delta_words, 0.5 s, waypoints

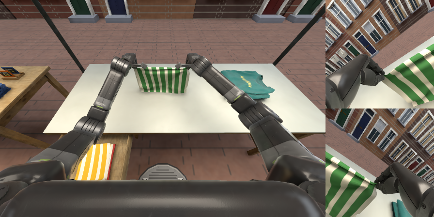R 161 412 630, 0 87 49, 0 -49 87, 0, tips 13 39 125, 23 48 125, 1 51 126, -13 47 122, -27 49 110. L -176 411 629, 0 87 49, 0 49 -87, 0, tips 14 -39 125, 22 -50 126, 3 -49 125, -13 -47 121, -27 -49 109. Base. Head 0 54. Camera 1446, 0 81 58, 100 0 0

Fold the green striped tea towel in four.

R down 40 near 41 tipaway 1t507534484i496483492m503491495r500500500l499501500 L left 1 down 40 near 41 tipaway 1t505466484i497520491m502507496r500500500l500501500 E499500
